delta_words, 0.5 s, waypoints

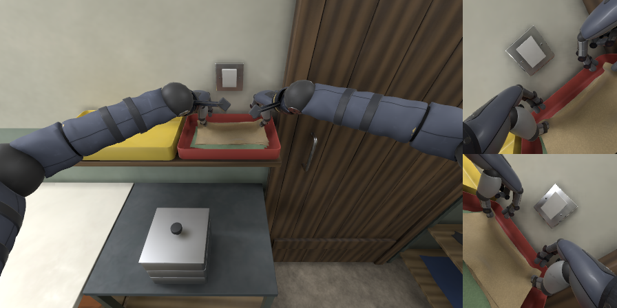R 91 342 587, -5 93 37, -40 -36 85, 23, tips 15 28 124, 23 65 125, 6 66 125, -10 40 66, -22 39 59. L -83 340 590, 5 93 37, -13 38 -92, 24, tips 15 -27 124, 24 -66 126, 6 -66 126, -10 -40 66, -21 -39 60. Base. Head 0 40. Camera 721, 0 64 77, 100 0 0

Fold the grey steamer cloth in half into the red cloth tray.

R right 2 away 8 tipaway 6 cw 7 tipleft 3 close 3t500500500i500501500m500500500r500500501l500500499 L up 1 away 7 tipaway 6 close 2t500499500i500500500m500500500r500500500l500500500 B500500500 E501500
